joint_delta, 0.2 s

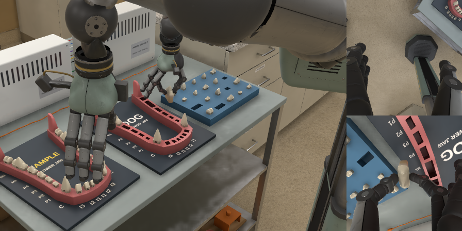R joints 51 67 -80 92 -65 -15 82, 428 -438 101, -2 -1 -100, 88 47 -2, 17, tips 0 -19 145, 23 89 139, 0 16 146, -23 90 139. L joints 133 60 -129 126 -78 16 -119, 425 317 403, 0 0 -100, 0 -100 0, 126, tips 0 76 145, 23 -74 147, 0 -74 147, -23 -74 147. Torso joints 903. Base. Camera 203 929 882, 13 -83 -54, -98 -18 5

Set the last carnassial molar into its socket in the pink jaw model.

R525458496452482504407485t500503499i500500501m500495498r500500500 B500500500
